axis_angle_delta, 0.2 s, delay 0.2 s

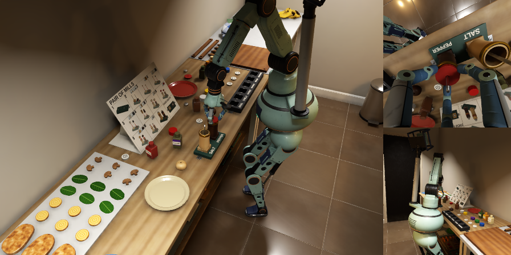R 335 275 129, 0 1 -100, 97 22 1, 45, tips 0 -29 146, 27 15 146, -27 16 146. Base. Camera 377 1540 1088, 4 -78 -63, -100 -4 -1

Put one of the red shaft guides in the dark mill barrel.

position: 0.6 -1.3 2.6; rotation: -0.84 -0.08 0.54 0.1; gripper: 7.1; thumb: 0.0 -1.6 0.0; index: 1.3 0.8 0.0; middle: -1.3 0.7 0.0
base: 0.0 0.0 0.0
